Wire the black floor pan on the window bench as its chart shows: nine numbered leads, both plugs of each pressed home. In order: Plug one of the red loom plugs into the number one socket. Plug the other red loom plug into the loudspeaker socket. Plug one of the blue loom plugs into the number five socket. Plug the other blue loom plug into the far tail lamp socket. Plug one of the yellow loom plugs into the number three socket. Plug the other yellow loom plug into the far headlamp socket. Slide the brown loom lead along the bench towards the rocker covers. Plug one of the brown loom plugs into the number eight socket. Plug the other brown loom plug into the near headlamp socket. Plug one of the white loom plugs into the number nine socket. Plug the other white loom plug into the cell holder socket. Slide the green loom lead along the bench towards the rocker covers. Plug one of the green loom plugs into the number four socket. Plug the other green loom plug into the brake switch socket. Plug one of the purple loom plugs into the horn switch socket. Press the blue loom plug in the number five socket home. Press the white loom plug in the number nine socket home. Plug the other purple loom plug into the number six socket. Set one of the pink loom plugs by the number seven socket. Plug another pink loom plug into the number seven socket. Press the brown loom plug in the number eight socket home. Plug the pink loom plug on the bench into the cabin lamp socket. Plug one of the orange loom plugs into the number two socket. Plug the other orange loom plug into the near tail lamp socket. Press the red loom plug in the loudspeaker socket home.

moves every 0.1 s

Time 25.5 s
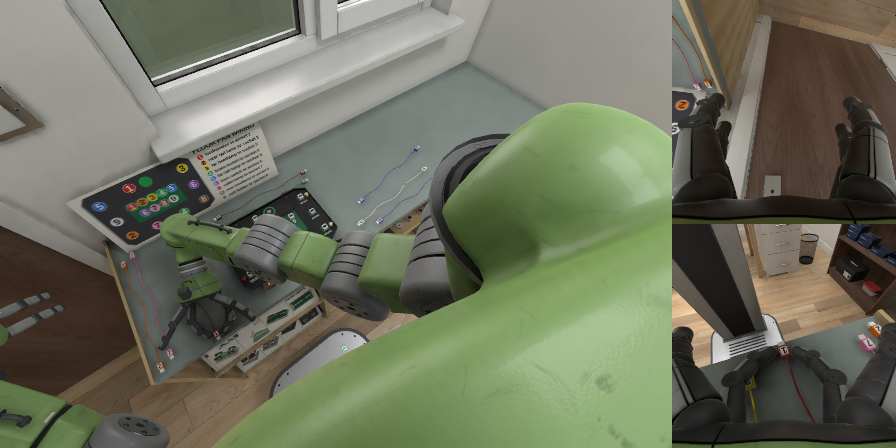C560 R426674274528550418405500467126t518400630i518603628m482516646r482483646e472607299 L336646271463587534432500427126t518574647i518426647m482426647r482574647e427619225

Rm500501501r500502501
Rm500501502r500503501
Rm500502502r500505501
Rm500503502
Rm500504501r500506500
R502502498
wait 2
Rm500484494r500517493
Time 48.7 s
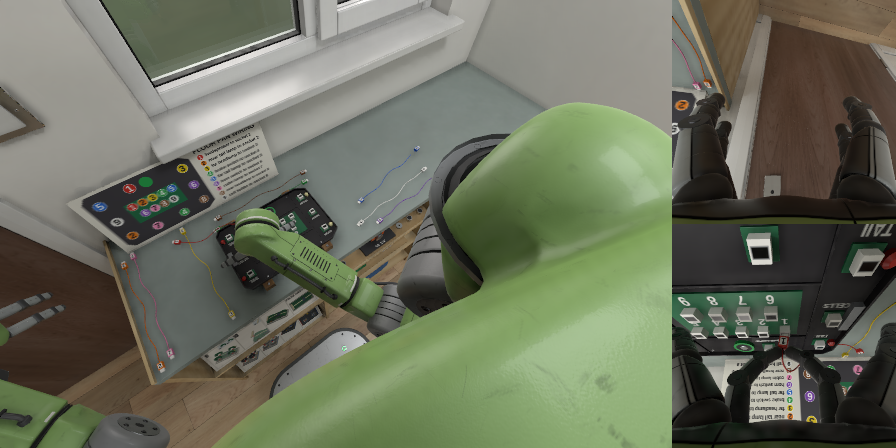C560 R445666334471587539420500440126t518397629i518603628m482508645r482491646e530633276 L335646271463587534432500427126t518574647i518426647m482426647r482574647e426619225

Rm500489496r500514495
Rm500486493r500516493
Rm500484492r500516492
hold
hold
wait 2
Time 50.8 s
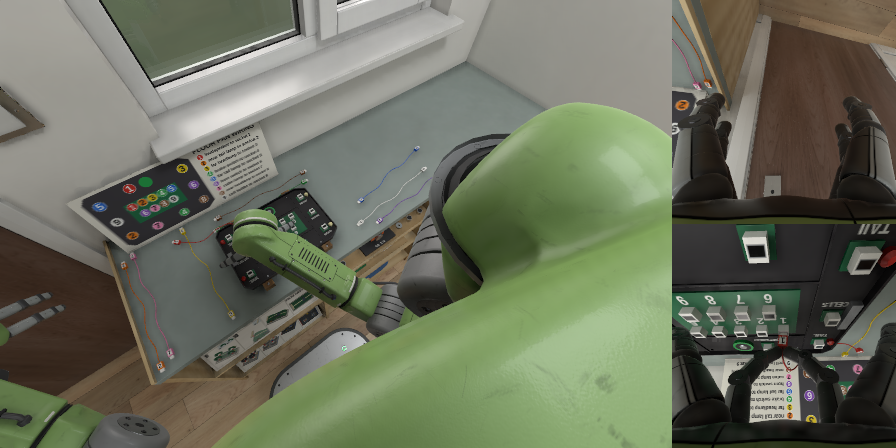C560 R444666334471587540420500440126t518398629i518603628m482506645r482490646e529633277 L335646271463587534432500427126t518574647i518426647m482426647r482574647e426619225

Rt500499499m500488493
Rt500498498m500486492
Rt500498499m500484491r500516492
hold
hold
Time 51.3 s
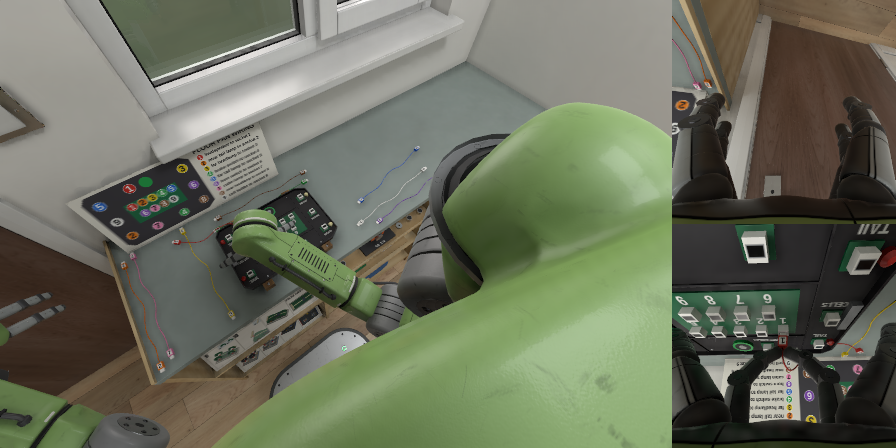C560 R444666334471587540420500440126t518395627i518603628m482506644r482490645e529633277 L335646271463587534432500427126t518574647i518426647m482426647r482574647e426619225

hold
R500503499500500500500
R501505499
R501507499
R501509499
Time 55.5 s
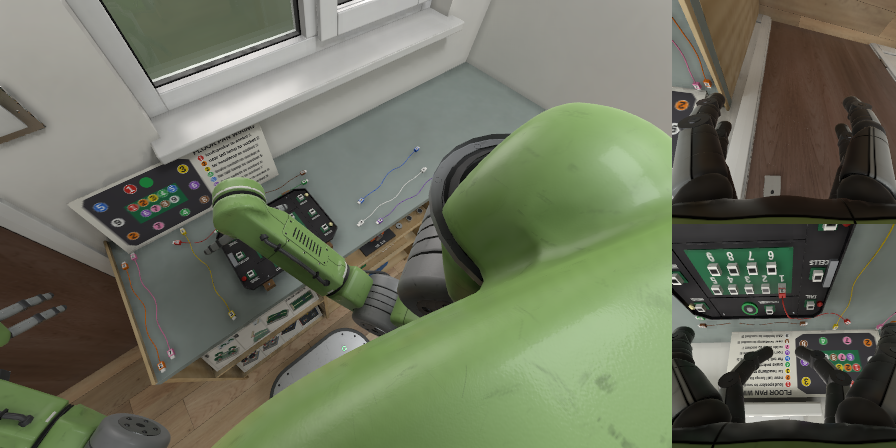C560 R444643334471587540420500440126t518401631i518603628m482521646r482478646e522627280 L336647271463587534432500427126t518574647i518426647m482426647r482574647e427619225

hold
R502499501 Lt500497500i500503500m500503500r500497500
R506500505 L504500502501497499500t500492500i500508500m500508500r500492500
R512500511500501500500 L506500506502494497500t500488500i500512500m500512500r500488500
R522500520499502500500 L511501511503490493500t500489500i500511500m500511500r500489500
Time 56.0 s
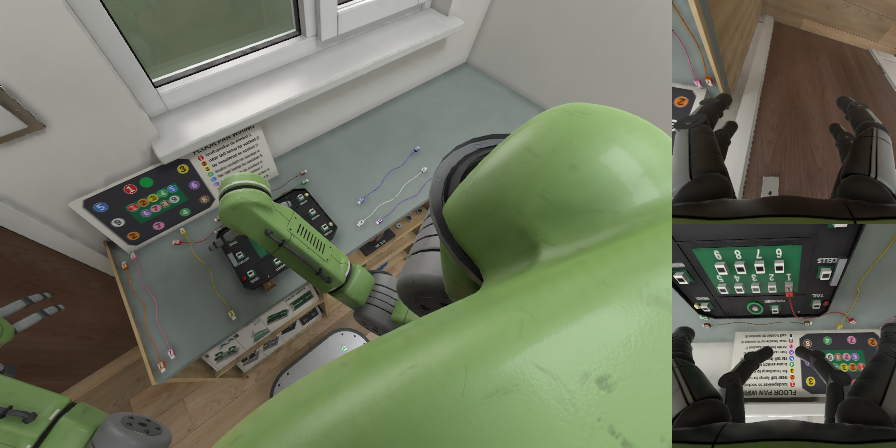C560 R447643337471587540419500441126t518402631i518603628m482521646r482478646e523627280 L337647273464587533436503423113t518564647i518436647m482436647r482564647e427619226

R531500529499503500500 L514502515504486490500t500492500i500511500m500511500r500489500
R539501537499503500500 L518504520505482488500t500494500i500511500m500511500r500489500
R545501542500503499500 L520504523506479487500t500495500i500511500m500511500r500489500
R550501543500503499500 L521504524506478486500t500495500i500511500m500511500r500489500
R552501542500504499500 L521503524507478485500t500493500i500511500m500511500r500489500
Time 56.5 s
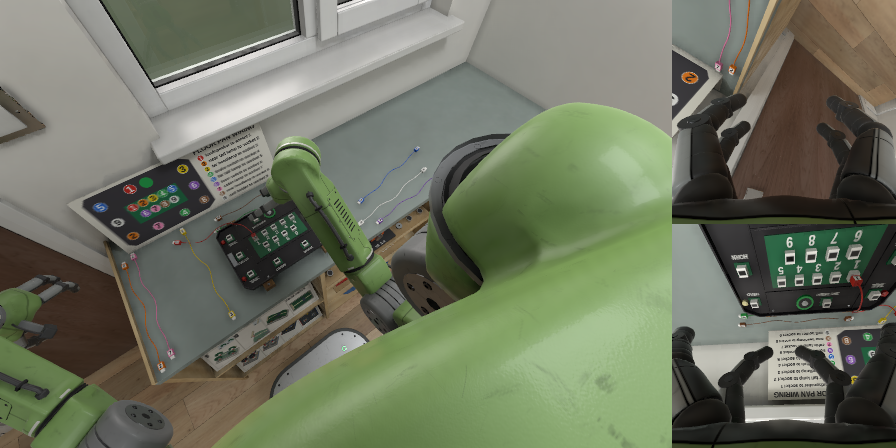C560 R468643357473588539417499445126t518402631i518603628m482521646r482478646e527628281 L346650284473591531469522408087t518554647i518452647m482452647r482548647e428616229

R553501540500504500500 L520502524507478485500t500492500i500511500m500511500r500489500
R553500538501504500500 L520500524507478485500t500491500i500511500m500511500r500489500
R555500537501504500500e503502512 L519499524506478486500t500491500i500512500m500512500r500488500
R556501535501504500500e503503515 L519499524506478486500t500491500i500512500m500512500r500488500
R557502533501504499500e505503517 L518498524507478485500t500492500i500512500m500512500r500488500
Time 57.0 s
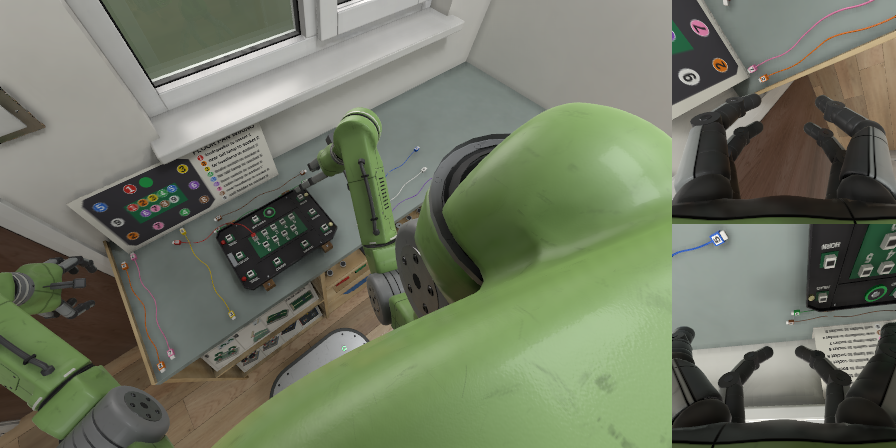C560 R496644377475588541413498450126t518402631i518603628m482521646r482478646e529628286 L356650297484593533515535408057t518541647i518468647m482468647r482532647e428612233

R557501530502503499500 L518497524507478485500t500490500i500507500m500507500r500493500
R552500526502503500500 L517496523507478485500t500488500i500506500m500506500r500494500
R545500521501503500500 L518497523507478486500t500488500i500504500m500504500r500496500
R533500515501503499500 L517497522507477486500t500497499i500507499m500507499r500493499
R522500509 L517498522507477485500t500487496i500521493m500521493r500479493
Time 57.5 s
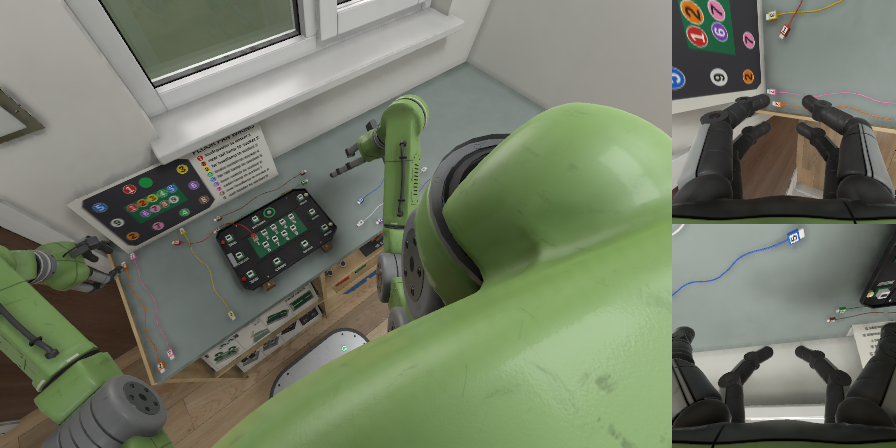C560 R519645389477587544411499454126t518402631i518603628m482521646r482478646e532628294 L366649311494591541562535430030t518526646i518481646m482481646r482519646e428607236

R510500504 L516498521507478485500t500496500i500501500m500501500r500499500
R503499501 L515499522507478485500t500489497i500511496m500511496r500489496
L515502521507478486500t500502502i500490503m500490503r500510503
L515503521507478486500
L516507520507478486500
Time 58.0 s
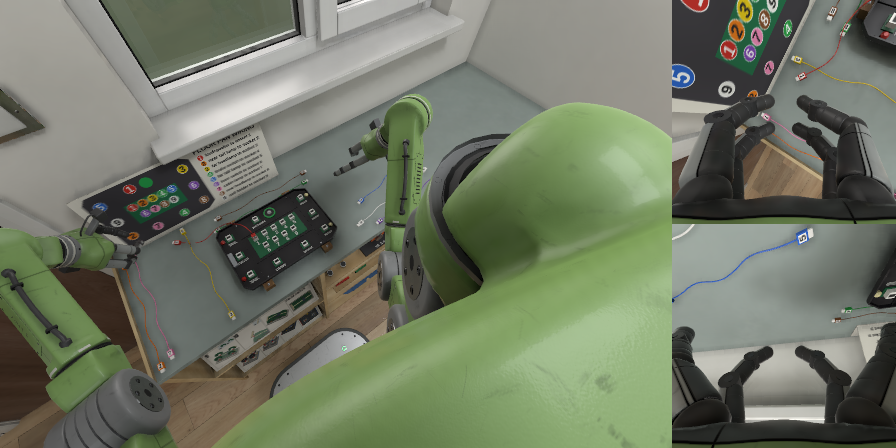C560 R520645389477587544411500454126t518402631i518603628m482521646r482478646e533628294 L373649321499587549589523461026t518522646i518480646m482480646r482520646e429607238

L516510520507478485500
L516516520507478485500
L514520519507478486500i500499500m500499500r500501500
L514525517506479487500
L512527514506482489500
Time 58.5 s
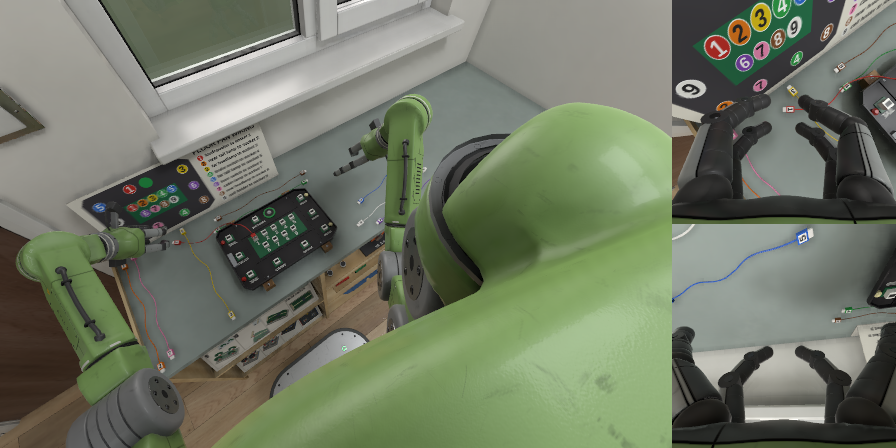C560 R520645389477587544411500454126t518402631i518603628m482521646r482478646e533628294 L381659332499581558600501500030t518523647i518477646m482477646r482523646e432610238

L510526510505487492500
L506523506503491495500
L503518503502495497500
L501512500
L500505499
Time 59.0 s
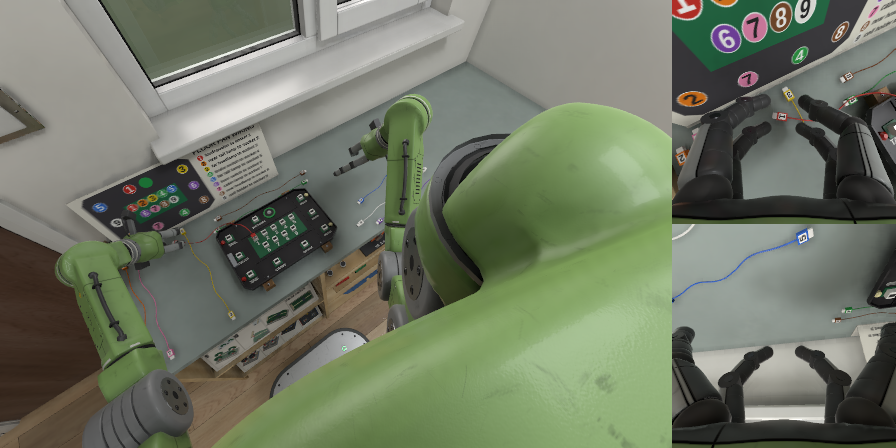C560 R520645389477587544411500454126t518402631i518603628m482521646r482478646e533628294 L383669335498579561599493511030t518523647i518477646m482477646r482523646e434614238

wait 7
R500499498
hold
hold
hold
L500501502500502500500
L499503505500505500500
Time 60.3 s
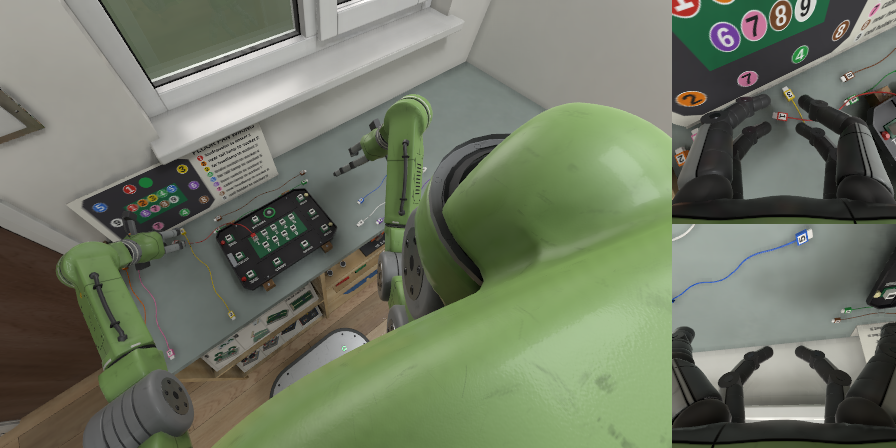C560 R520645389477587544411500454126t518402631i518603628m482521646r482478646e532628294 L383669335499579562599494510030t518523647i518477646m482477646r482523646e434614238

L498506509500507500500
L497510510500508500500
L498510507501506500500
L499509503501504500500
L500507500
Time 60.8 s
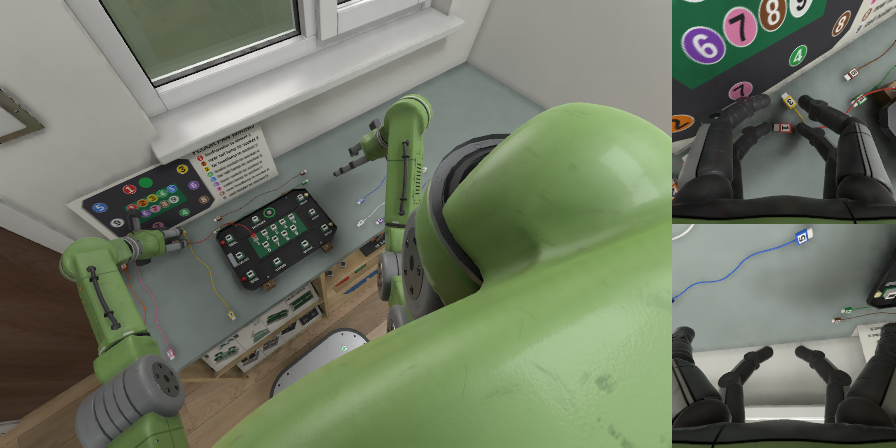C560 R520645389477587544411500454126t518402631i518603628m482521646r482478646e533628294 L382674339506579562600493499030t518523647i518477646m482477646r482523646e429614243

L500503499
L501502498
hold
hold
Lr500490500
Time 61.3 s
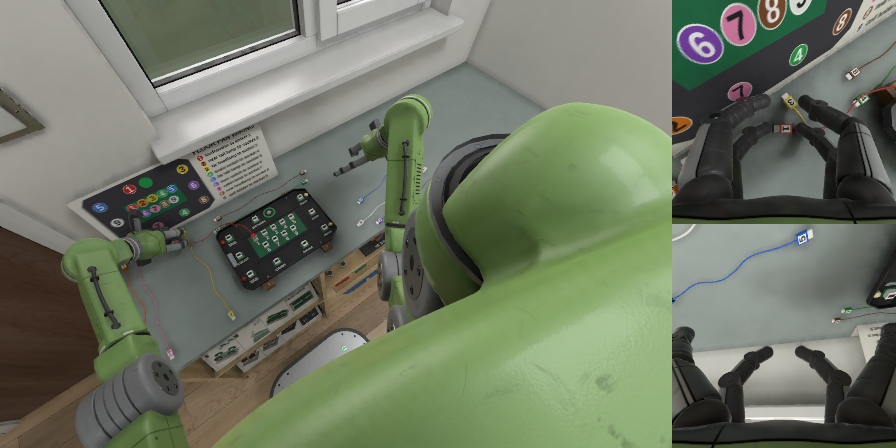C560 R520645389477587544411500454126t518402631i518603628m482521646r482478646e532628294 L381675340505578562600494499030t518523647i518477646m482478646r482523646e428615243

Lm500508502r500491501
Lr500491501
Lr500492499
R500499500 Lr500492499
Lr500487497
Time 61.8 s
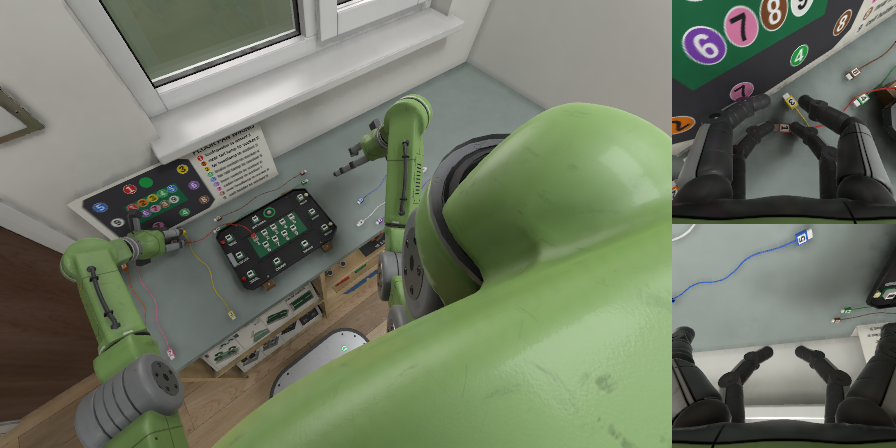C560 R520644389477587544411500454126t518402631i518603628m482521646r482478646e532628295 L381674340505578562600494499030t518523647i518477646m482481649r482515648e428615243

Lr500488497
L502504499r500491497
Lr500494498
Lm499505499
Lm499505499r500495498
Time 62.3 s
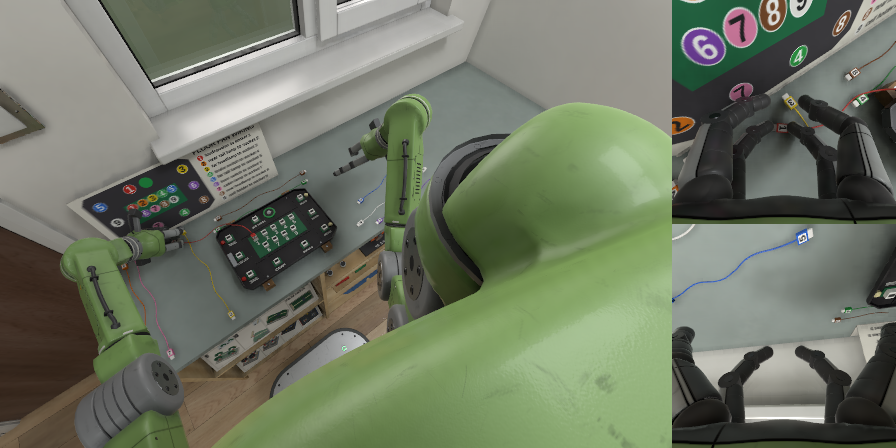C560 R520644390477587544411500454126t518402631i518603628m482521646r482478646e532628295 L381674340505578562600494499030t518523647i518477646m482480649r482512648e428615243

Lm499504499
Lm499504499
L502504498499503499500m499504499r500495499
L503503497499507500500
L503503496500513500500
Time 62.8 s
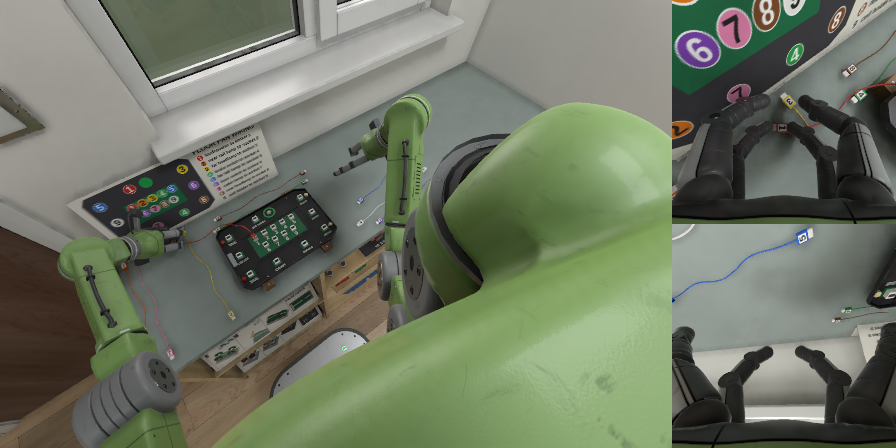C560 R520644389477587544411500454126t518402631i518603628m482521646r482478646e532628295 L382674339509579561600495492030t518523647i518477646m482479649r482511648e428614244

L504502495500517499500
L505503494500520499500
L505503494500520499500
L504503495499516499500
L503503496499510499500
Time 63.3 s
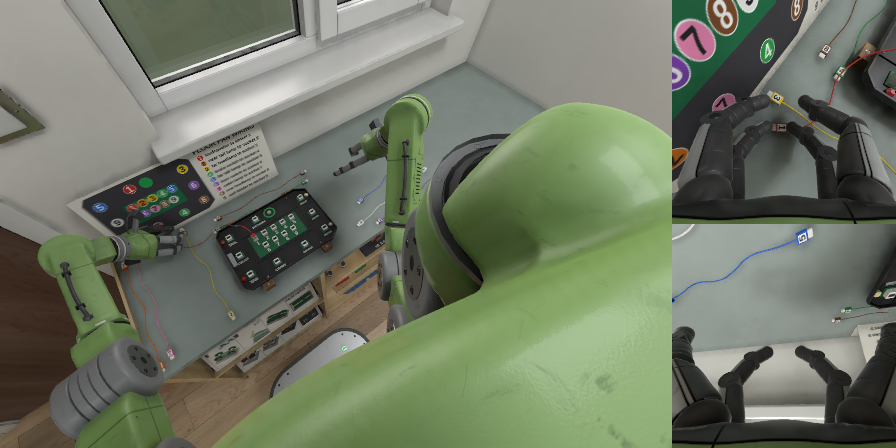C560 R520644389477587544411500454126t518402631i518603628m482521646r482478646e532628294 L384674338527578556593494463030t518523647i518477646m482478649r482511648e421611248

L503503496499505499500
hold
Lr500497499
L502504498500501500500
hold
